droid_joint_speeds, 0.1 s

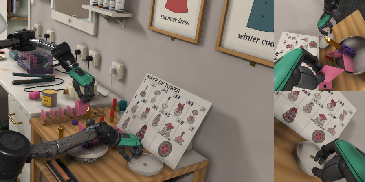R joints 60 62 -59 101 -144 35 -139, 646 -254 796, 34 7 -94, 92 20 35, 13, tips 15 33 125, 23 61 125, 7 61 126, -10 40 66, -22 39 59. L joints 107 38 -86 114 67 -63 24, 519 -3 933, 21 11 -97, -59 81 -4, 0, tips 15 -40 124, 23 -53 125, 7 -54 125, -10 -42 56, -22 -41 51. Torso joints 166. Base. Camera 171 -1254 1432, 40 86 -32, 92 -38 11

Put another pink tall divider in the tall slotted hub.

[0.02, 0.01, 0.00, 0.01, 0.02, 0.01, -0.01, 0.86, 0.000, 0.000, 0.000, 0.000, 0.000, 0.000, 0.000, 0.000, 0.000, 0.000, 0.000, 0.000, 0.000, 0.000, 0.000, -0.03, -0.28, 0.03, 0.00, 0.19, 0.19, -0.45, 0.99, 0.000, 0.000, 0.000, 0.000, 0.000, 0.000, 0.000, 0.000, 0.000, 0.000, 0.000, 0.000, 0.000, 0.000, 0.000, -0.006, 0.000, 0.000, 0.00]
